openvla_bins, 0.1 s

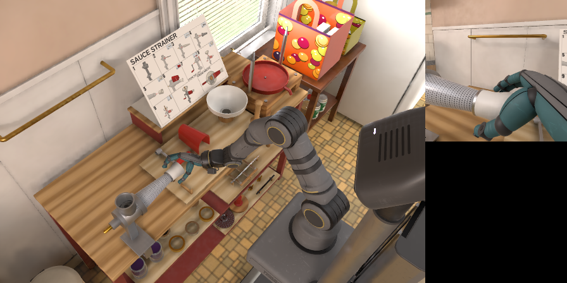R -137 110 1259, -67 71 22, -70 -70 12, 62, tips 12 2 104, 17 77 105, 4 76 106. Base. Camera 1220, 1 -63 -78

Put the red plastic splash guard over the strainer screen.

134 121 127 129 128 127 226 128 124 128 128 132 128 128 132 128 128 128 128
